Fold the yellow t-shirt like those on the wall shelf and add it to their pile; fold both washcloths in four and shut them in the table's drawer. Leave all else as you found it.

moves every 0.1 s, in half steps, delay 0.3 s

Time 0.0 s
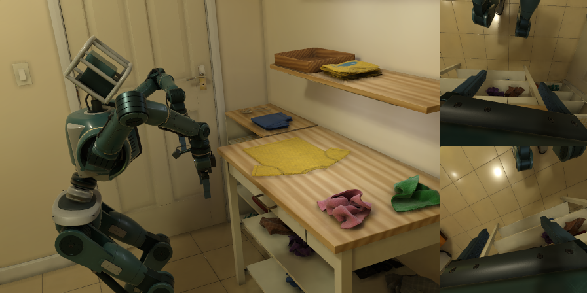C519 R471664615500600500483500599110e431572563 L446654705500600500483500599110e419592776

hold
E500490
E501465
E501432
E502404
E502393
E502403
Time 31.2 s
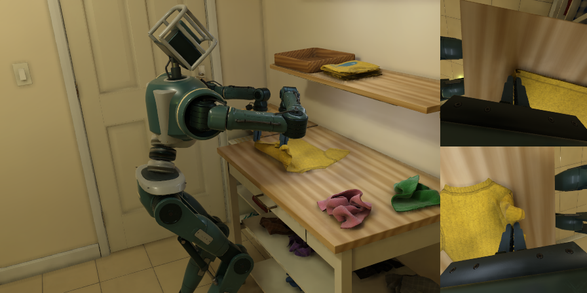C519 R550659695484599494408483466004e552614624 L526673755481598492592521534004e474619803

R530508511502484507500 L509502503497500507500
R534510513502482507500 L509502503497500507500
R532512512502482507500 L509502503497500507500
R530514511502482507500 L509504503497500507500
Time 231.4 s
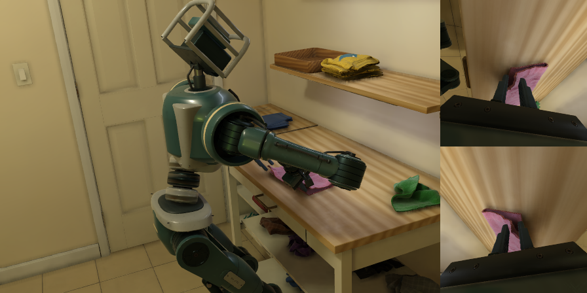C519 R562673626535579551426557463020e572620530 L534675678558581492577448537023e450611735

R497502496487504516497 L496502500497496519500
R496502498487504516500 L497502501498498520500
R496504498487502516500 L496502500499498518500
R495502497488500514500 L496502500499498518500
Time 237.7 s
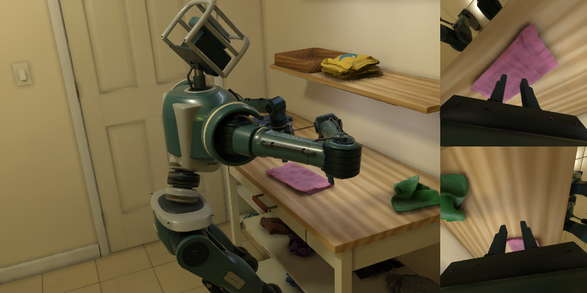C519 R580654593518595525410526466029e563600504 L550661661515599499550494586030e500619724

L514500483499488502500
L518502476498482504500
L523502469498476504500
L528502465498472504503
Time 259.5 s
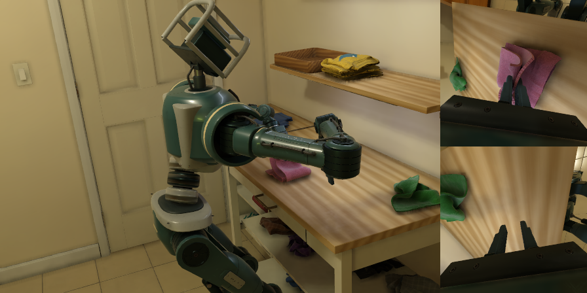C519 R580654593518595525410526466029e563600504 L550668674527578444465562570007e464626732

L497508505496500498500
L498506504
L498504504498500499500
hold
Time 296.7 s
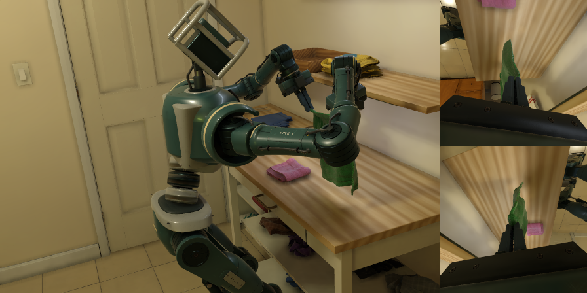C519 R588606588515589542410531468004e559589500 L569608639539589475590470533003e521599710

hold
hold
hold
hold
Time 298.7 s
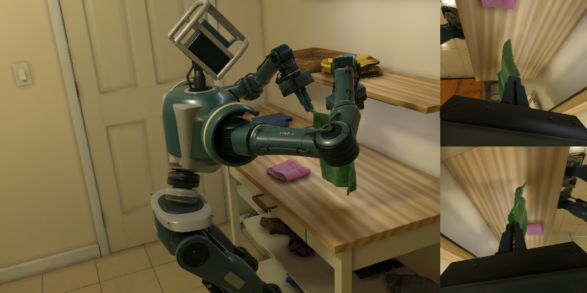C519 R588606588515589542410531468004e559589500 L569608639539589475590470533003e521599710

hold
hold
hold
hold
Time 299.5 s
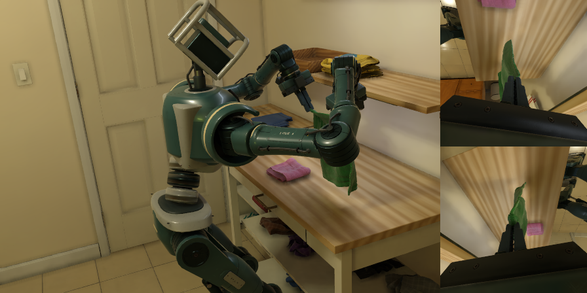C519 R588606588515589542410531468004e559589500 L569608639539589475590470533003e521599710

R485502493500498502500 L485502495498500502500
R481504492 L479502493
R477504491498500502500 L475504492500500502500
R472506490497500503500 L472506490499500504500
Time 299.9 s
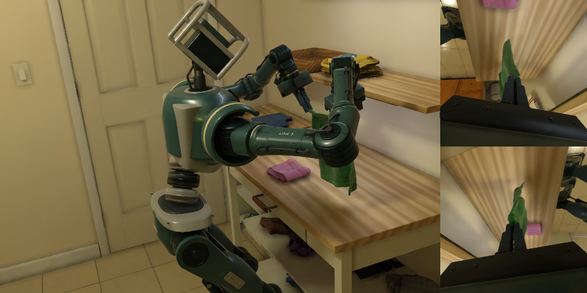C519 R586606588515589542411531467004e559589500 L568608638539589475590470533003e521599711

R470508487 L470510489
R470512487499500506500 L468512489499500506500
R470514487499498506500 L468514489497498505500
R474518490497498505500 L474518490497500505500
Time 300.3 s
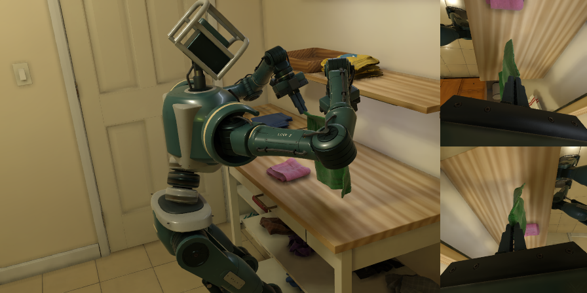C519 R581607586514590541410528467004e557590498 L563609636537589474590472533003e521600711

R477522491497500505500 L477520493497500505500
R485524493499500506500 L484522497499500506500
R493526496499498506500 L490524498499500504500
R500530498 L500530500
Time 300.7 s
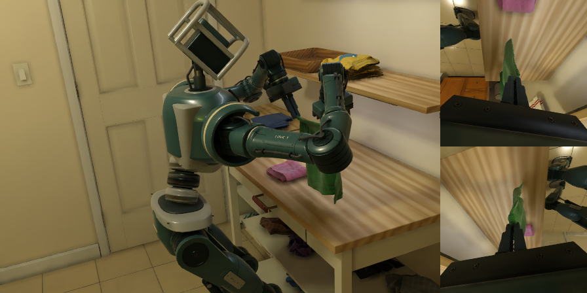C519 R575611583510591540409525466004e554591495 L556612634534590472591476534003e520602711

R504536501 L505536503500500502500
R508540502 L507540504
R510542502 L509540504
R514538503 L513540505
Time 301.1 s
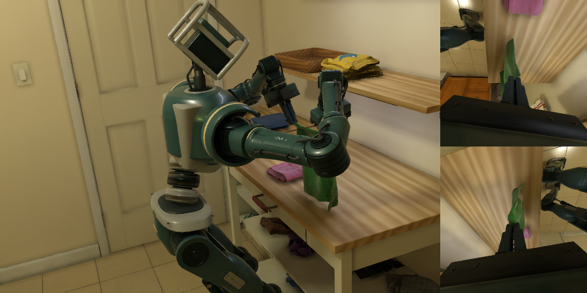C519 R573616582507592539409521465004e552592493 L554617633532590471592478534003e519605712

R515534505500500498500 L515536505500500498500
R517530506501500496500 L517528506501500496500
R519526506501500496500 L519524508501498496500
R523524509501500494500 L523524509501498496500
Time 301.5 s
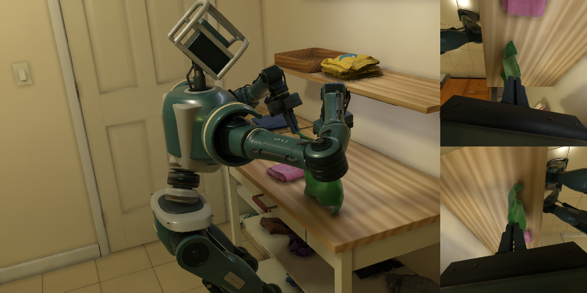C519 R575625583507592539409521465004e551595492 L556626634531591471592479534003e517611713

R526524510501500494500 L526524510503500495500
R530520511501500494500 L532522513503500495500
R534520512501500494500 L534520514501500494500
R536520512503500495500e510498508 L534518514501500494500
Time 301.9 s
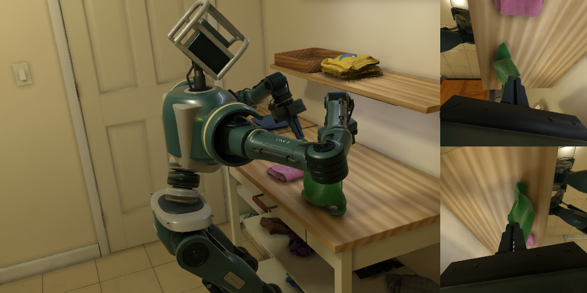C519 R580631585510591540409524466004e552597493 L561632635534590472591476534003e515614714

R536518512503500495500e510500510 L536518514501500494500
R536516512501500494500 L538518514503500495500
R536520514501500494500 L538518514503500495500
R536520514501500494500 L536516512501498494500
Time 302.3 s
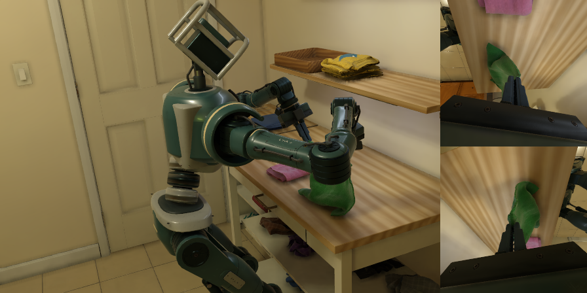C519 R587636588513590541410528466004e554598495 L568637638538589473590472533003e514617714

R536518512501500494500 L536516512501498494500
R534516512501500494500 L534516514501500494500
R534516512503500495500 L534516514501500494500
R532518511503500495500 L534518514501500494500
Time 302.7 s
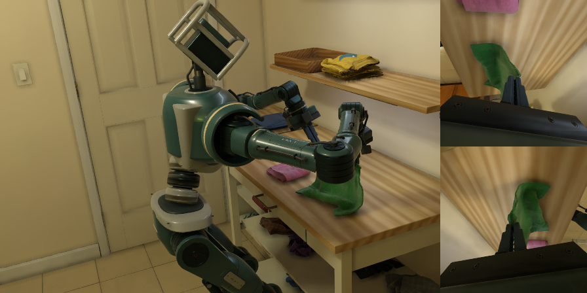C519 R595640591516589542411532467004e558599498 L576641641541588475589468533003e514618714

R532518511501500494500 L532518511503500495500
R534518512501500494500 L532516511503500495500
R534516514501500494500 L532516513501500494500
R532516511501500494500 L532516513501500494500
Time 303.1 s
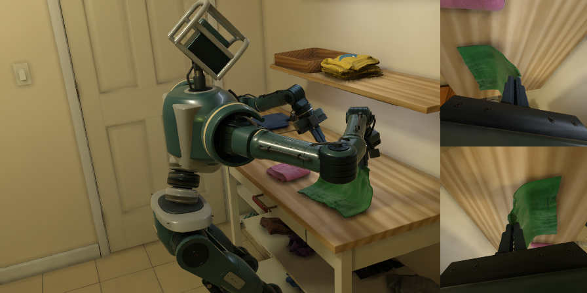C519 R602644593520588544413536467004e560601501 L583645644544586476588464532003e514620713

R532516511501500494500 L534516514
R534516512503500495500 L534514512501498494500
R532514511503500495500 L534514512501498494500
R530512511501500494500 L532512513503500495500
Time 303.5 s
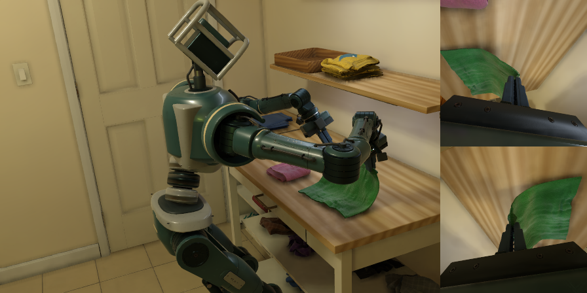C519 R610647596523587545414539468004e563603505 L591649646548585477586460532003e514621712

R530514511501500494500e511502517 L530512513503500495500
R526512510e509502514 L526510510
R525508509501500496500e508502512 L525510509501500496500
R521508507501500496500 L519508508501500496500
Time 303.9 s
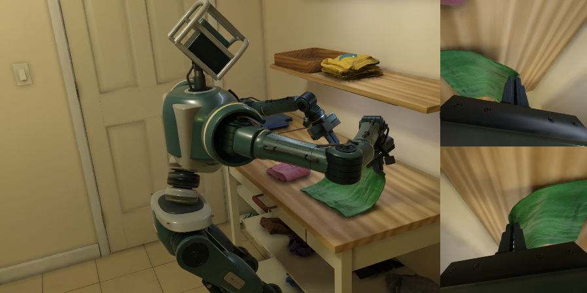C519 R617651599526585546416543468004e565605508 L598652649551584478585457531003e515622710

R517506506501500496500 L517506506501500496500
R513506505 L513506505
R511504505500500498500 L511504505
R508502502 L507502504500500498500
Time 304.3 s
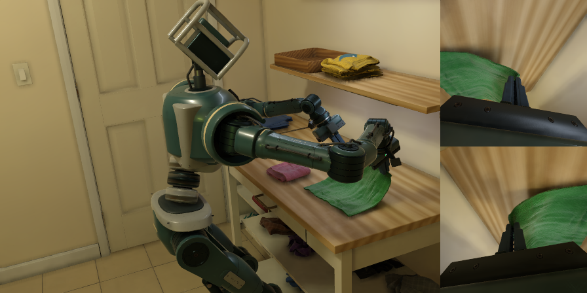C519 R623653601528584547417546469004e567606511 L603654651553582479584454531003e516622709

R506502501500500498500 L506500501
hold
hold
hold
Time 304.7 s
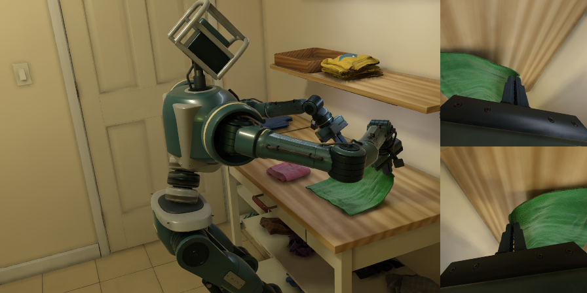C519 R625654602529583547417546469004e568607513 L606655652554582479583453531003e517623708

R498498500500500498500 L498500500
R497496497 L496498499500500498500
R493496496503500497500 L490496498503500497500
R489494495503500497500 L487494495503498497500
R485494493503500497500 L483494492503498497500
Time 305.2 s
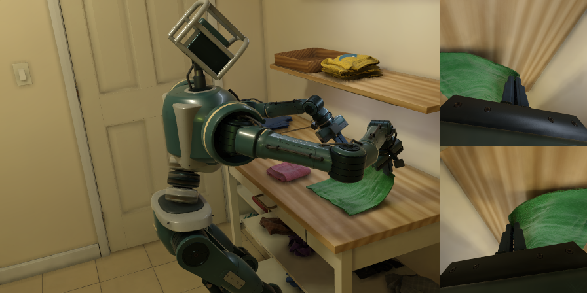C519 R625654602530583547418547469004e568607513 L606655652554582479583453531003e517623708

R481494492503500495500 L479494491503498495500
R478496489504500493500 L475494491504498493500
R476496489502498492500 L474494488502500492500
R476496489504498493500 L472496488502500492500e489500512
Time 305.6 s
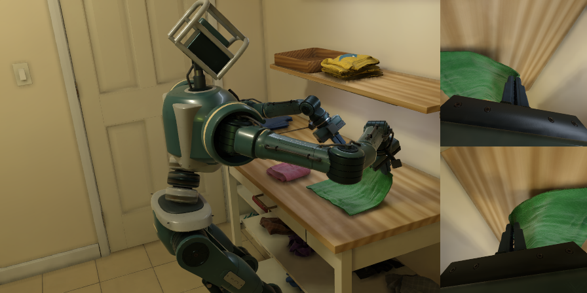C519 R623653601532582549419550470004e566606510 L604654651556581481581450530003e516623709

R476498489504500493500 L472500488504498493500
R476502489504500493500 L472502488504498493500
R476506489504498493500 L472506486503498495500
R474512488502498492500 L472512488503500495500
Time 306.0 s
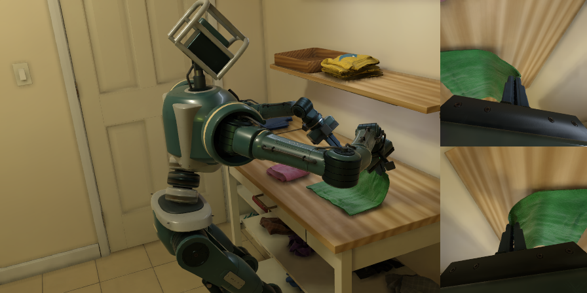C519 R618652598536579551422555470004e562606505 L598653648561577483578445530003e513624712

R474514488502500492500 L472516488504500493500
R474518488503500495500 L472518488502498492500
R474520486503498495500 L472520486501498494500
R476520489504498493500 L472522486503500495500
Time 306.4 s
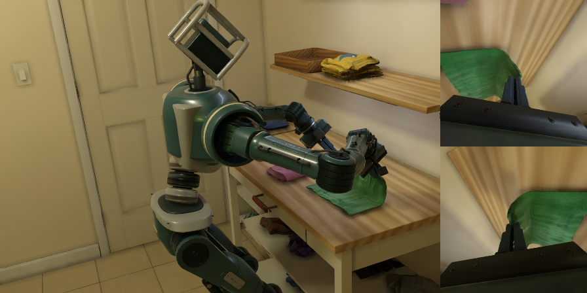C519 R612653596540575552425560471004e558607499 L592654645565575486575441529003e511626713

R476520489502498492500 L474524488503500495500
R478520489501500494500 L475522491503500495500
R480522489503500495500 L478522489503500495500
R479524491503500495500 L480522489501498494500
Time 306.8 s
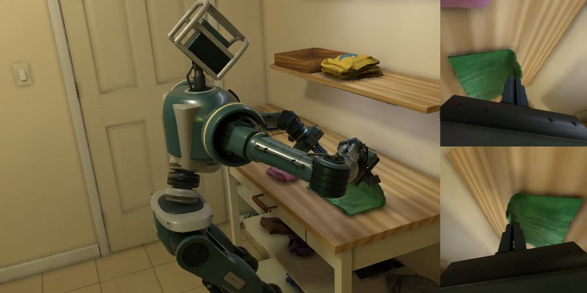C519 R607658593543572554428564472004e553607495 L586658643569572487572437529003e508630713

R479524491501500496500 L480524489501500494500
R481524492501500496500 L479526491503500497500
R481526492501500496500 L481526492503500497500
R483526492501500496500 L483526492501500496500
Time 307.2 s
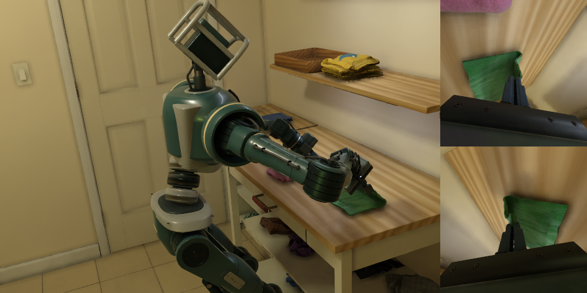C519 R602662591546569556431567473004e550608492 L581663640572569489569433528003e505635712

R487522495501500496500 L485524495501500496500
R489520495503500497500 L489522495
R491516496503500497500 L493516496500500498500
R495510497 L495510497500500498500
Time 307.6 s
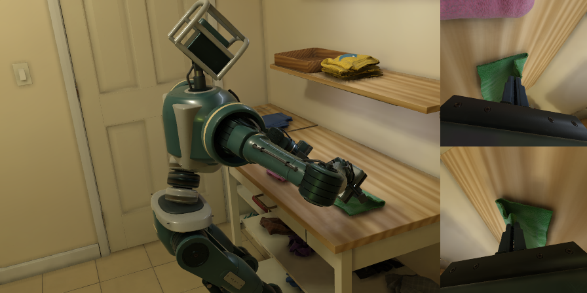C519 R598668589548568556433569473004e547610491 L577669638574567490567431527003e502639711

R498506500 L496508499
hold
hold
hold
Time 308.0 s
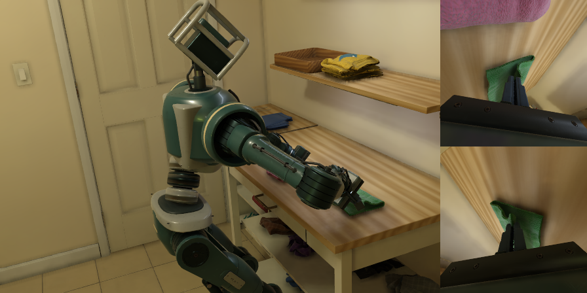C519 R596672588549566557434571474004e546611490 L574673637575566490566430527003e500641711

hold
R498500500 L498500500500500498500
R494500499 L494500499
R491500496 L490500498
R489500495 L491500496
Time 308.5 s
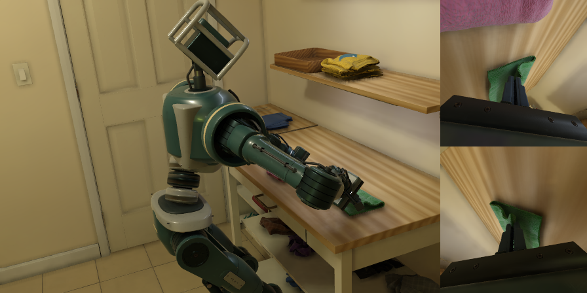C519 R596672588549566557434571474004e546611490 L574673637575566490566429527003e500641711

R489500495 L489500495
R489500495 L487500495
R489500495 L488500497
R487502495 L488502497
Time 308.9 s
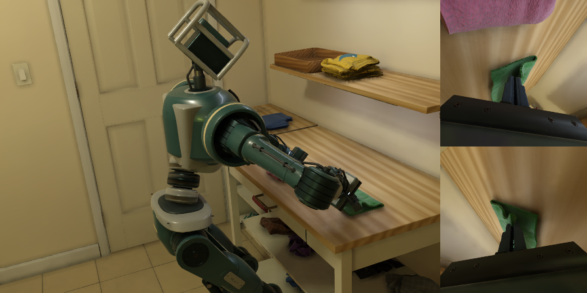C519 R594672588549566557434571474004e545611489 L572673637575565490565429527003e499642711

R487502495498498498500 L489502495
R489500495 L489500495
R491500496500500500500 L491500496
R495500497
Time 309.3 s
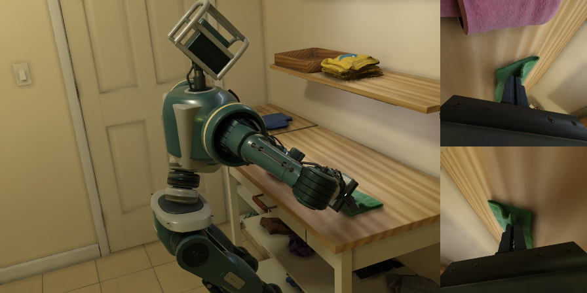C519 R591672587549566557435571474004e544610488 L570674636575565490565429527003e498643711

L498500500
R500500500
hold
hold
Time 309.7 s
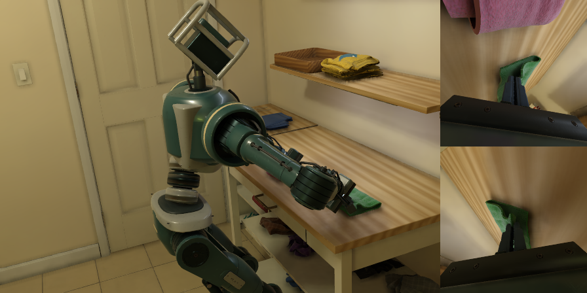C519 R589672586549566557435571473004e543609488 L568673635575565490565429527003e498643710

L496500499
R498502498 L492502498
R497502497500500500500 L492502498
L494500499
L496500499
hold
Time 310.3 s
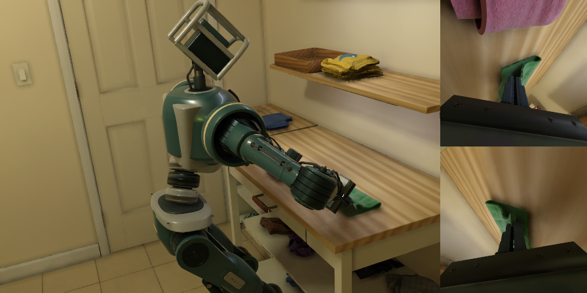C519 R589673586549566557435571473004e543609487 L567674635575565490565429527003e498644710

R500500500500500500500
hold
R500500498500500500510 L500500502500500500510
R500500498500500500504 L500500502500500500505
R500498500500500500510 L500498500500500500506
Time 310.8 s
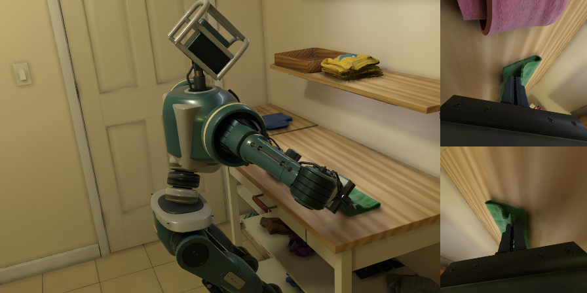C519 R589673586549566557434571473004e542609487 L566674635575565490565429527003e497644710

hold
R502498500 L500498500
L500498500
hold
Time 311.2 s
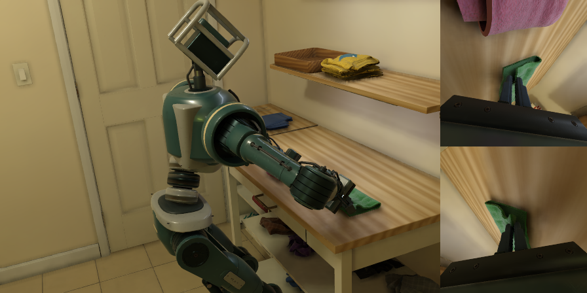C519 R589673586548567557434570473010e542609487 L566674635575565490565429527013e497644711

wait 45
R500500500500500500506 L500500500500500500506
R500498500
L500498500
hold
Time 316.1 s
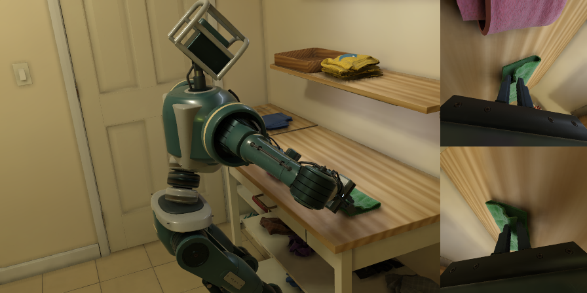C519 R589673586548567557434571473014e542609487 L566673635575565490565429527014e497644711

hold
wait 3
R498500500498500502500 L498500500500500502500
R497500497497502505500 L498500500499500506500e508492500
R495500497494502509500 L496500499500498510500e513490499
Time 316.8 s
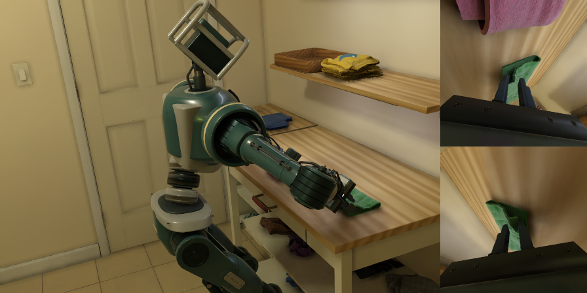C519 R589672586548567557434571473020e542609487 L566673635575565490565429527020e497644711

R493500494491502512503 L494502499499496514503
R491500496489502514500 L490502498498496520500
R491502494488504516500 L490500500497496522500
R491500494488504518500 L490500500497496522500
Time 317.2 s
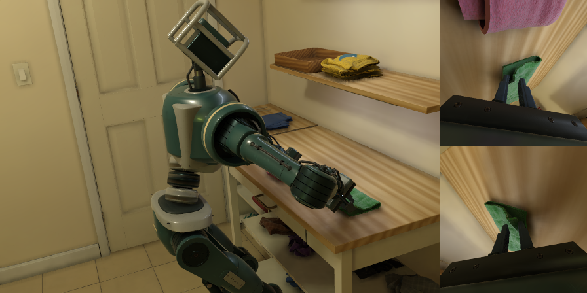C519 R588672585547570554432567472020e543608487 L566673635572568490568432527020e499643710

R491500494488504518500 L492502498497496522500
R491500494486504517500 L492502498499496522500
R493502494486504517500 L494500501499496522500
R495502495486502517500 L494502499499496522500
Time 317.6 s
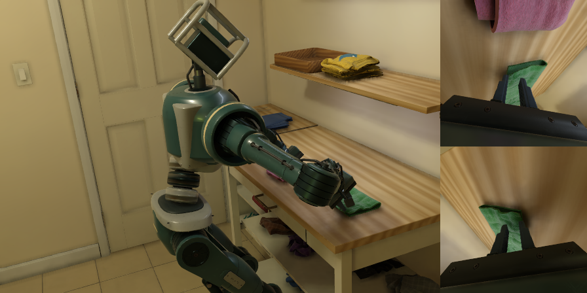C519 R586672584539579547423556469023e545608489 L564673635561578491577444531023e502641709

R495502497488502518500e523496517 L494502499499498522500
R495502495488502518500 L494502499497498522500
R495502495486502517500 L494502501497496522500
R497502497486502517500 L494504499499498522500
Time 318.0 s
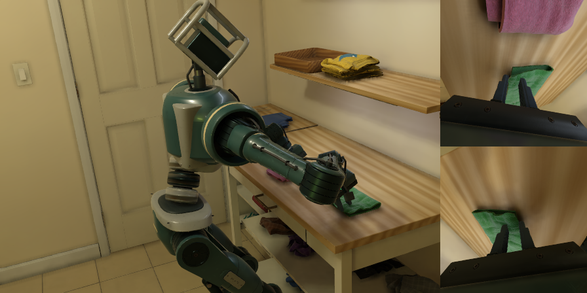C519 R585673583529588538416542465023e549609492 L562674634547588492584458534023e506640707

R497504497486502515500 L496504499500498520500
R497504495489502514500 L498504500500498518500
R497504497489502514500 L498502502500498518500
R498502500492502510500 L498502500499498512500
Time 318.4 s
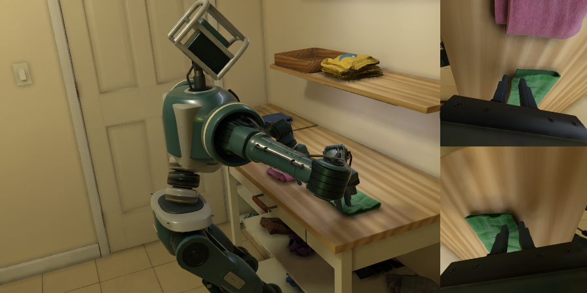C519 R584673582517595528411527463023e553608496 L561674634532594491590473536023e509639705

R500500500495500505500 L498502500499498506500
R500500500 L498502500499500504500
R500500500500500500500 L500500500
hold
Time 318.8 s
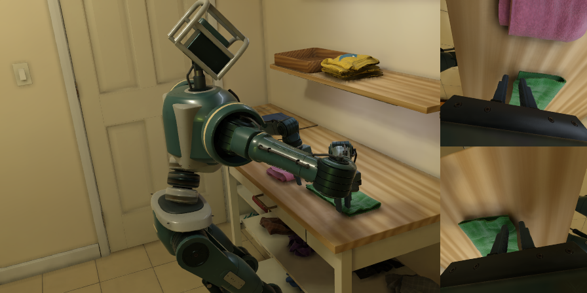C519 R583674581508598520408515463023e557609499 L560675634520598491592485537023e512638702

hold
L500498500
R500498498 L500496500
R500492498 L500494500
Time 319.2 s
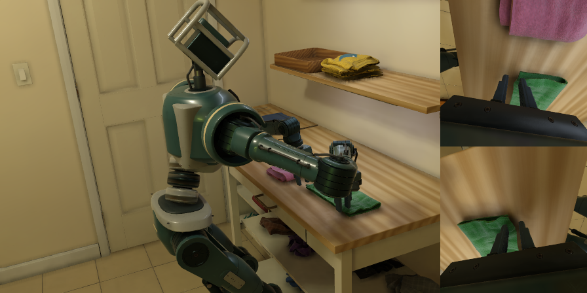C519 R583674581507598519408514463023e557609500 L560675634518598491592487537023e512638702

R502488498500500500503 L498492500500500500503
R502486498 L498488502
R502486498 L500484502
R502484498 L500480502500500498500
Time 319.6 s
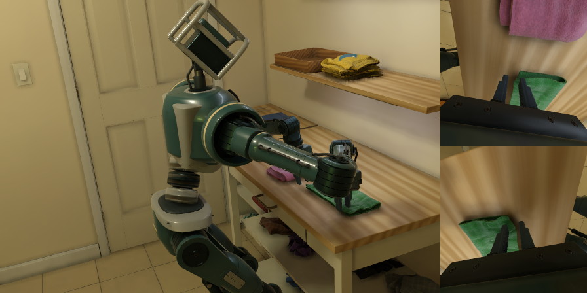C519 R583673581507598519408514463023e557609499 L560674634518598491592487537023e512638702

R502482498500502500503 L497478503
R502486498500506502500 L495478505
R504492501500512502500 L494478507
R506496501499520504500 L493476513502500500503
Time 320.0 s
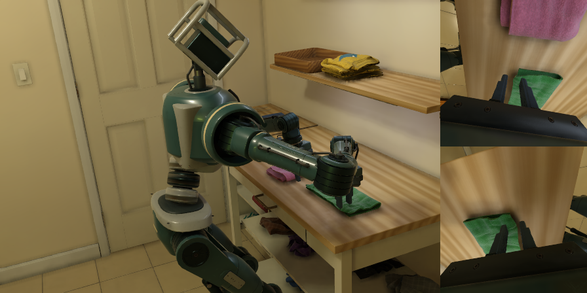C519 R584669581507598519408514463029e557608499 L560670634519598491592486537026e513637703

R508496502499526506503 L489476520502500500504
R510498502499530506500 L486474526e496472528
R510500502499532506500 L483474529502502502500e494460538
R509498504499532506500 L480474537e486466538
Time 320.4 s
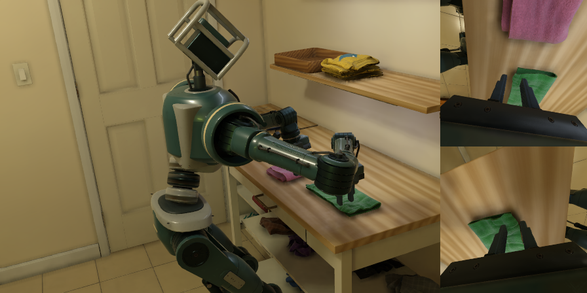C519 R584668581507598518404511474032e558607499 L558665637519598491592486537030e513635704

R511498505499532506503 L478476542502500500504
R513500505499530506500 L476478546502500500500
R514500503499530506500 L475478548
R514500503499530506500 L475478550502502502500e465474539
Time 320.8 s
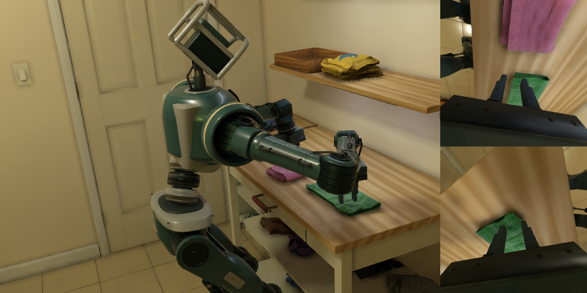C519 R587667581506599516400507497035e559608501 L554659644518598492592486536034e511628711

R513500505499532504503 L474480552502502502504e462458545
R513500505499532504500 L474484552502500500500e456462542
R513498505499532506500 L474486552502500500500
R513498505501530506500 L475490550502502502500
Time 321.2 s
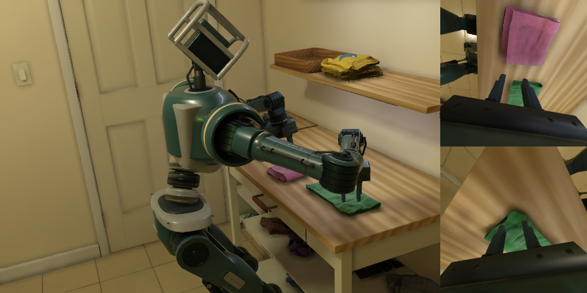C519 R590667582505599514402502520038e561609504 L549654655518598493593486535038e504624719

R512500503499530506500 L475494548502502502503
R510502502499528506500 L476498546503500503500
R509502504499526504503 L476500544
R509504504499526504500 L478500544503500503500
